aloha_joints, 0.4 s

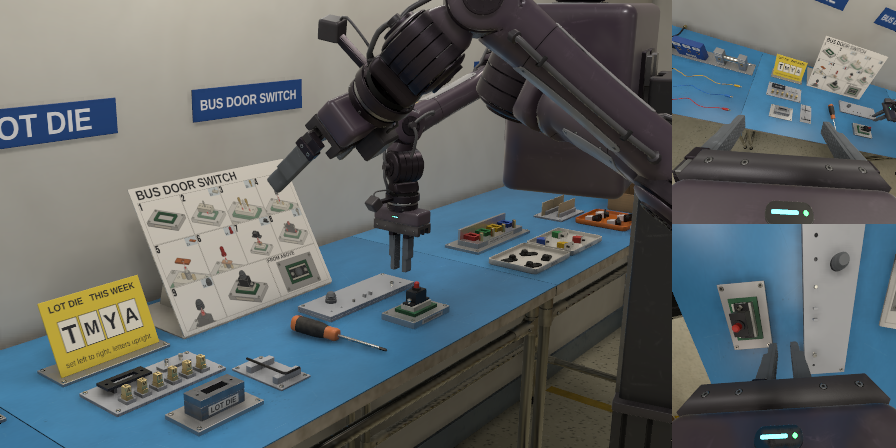R joints 80 49 -107 105 -68 -13 -111, 416 -207 987, 0 0 -100, 97 -23 0, 18. L joints 113 147 -67 132 -83 34 -99, 255 462 1328, 73 -23 -64, -16 -97 16, 110. Torso joints 919. Base. Camera -199 1287 1510, 44 -86 -26, -89 -46 0
[1.969, 2.562, -1.175, 2.304, -1.445, 0.588, -1.727, 1.00, 1.395, 0.847, -1.860, 1.840, -1.188, -0.227, -1.941, 0.16, 0.919, 0.000, 0.000, 0.000]

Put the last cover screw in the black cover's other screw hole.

[1.968, 2.563, -1.176, 2.303, -1.445, 0.588, -1.728, 1.00, 1.370, 0.894, -1.883, 1.648, -1.107, -0.165, -2.171, 0.16, 0.919, 0.000, 0.000, 0.000]
